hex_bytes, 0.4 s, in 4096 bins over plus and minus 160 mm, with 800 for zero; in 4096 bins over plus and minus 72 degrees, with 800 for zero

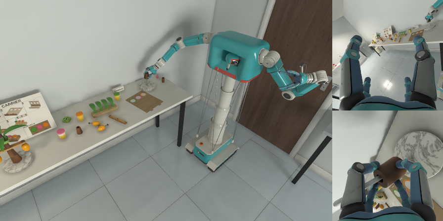R -173 1011 1804, -69 71 16, 32 50 -81, 50, tips 0 -32 124, 33 0 123, 0 31 123, -32 0 124. L 769 642 1104, -99 13 5, 2 -21 98, 126, tips 0 73 123, 73 0 123, 0 -73 123, -73 0 123. Base. Camera 1163, 1 64 77, 100 -2 0

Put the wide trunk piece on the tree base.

91F92D98C800800800BA6800800800800800800800800800800800800800800800800800800000800800800800800800800800800800800800800800800
